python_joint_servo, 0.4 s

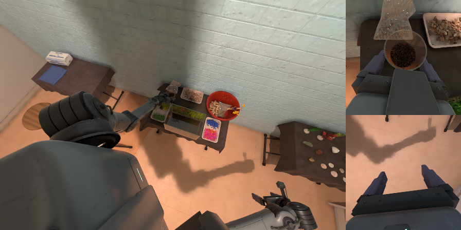R joints 18 3 16 78 6 -93 95, 534 -377 223, 7 2 -100, 89 -46 5, 94. L joints 1 14 24 49 -9 -10 10, 448 548 32, 65 29 -70, 42 -91 1, 94. Torso joints 372. Base. Camera 188 48 997, 18 31 -93, 86 -51 0
right.servo_j([0.316, 0.056, 0.275, 1.367, 0.112, -1.628, 1.655])
right.gripper.move(0.094)
left.servo_j([0.018, 0.238, 0.412, 0.856, -0.150, -0.167, 0.183])
left.gripper.move(0.094)
torso.move(0.372)
base.move(0.000, 0.000, 0.000)

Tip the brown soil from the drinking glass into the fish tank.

right.servo_j([0.317, 0.056, 0.276, 1.366, 0.111, -1.628, 1.654])
left.servo_j([0.064, 0.253, 0.402, 0.777, -0.147, -0.140, 0.174])
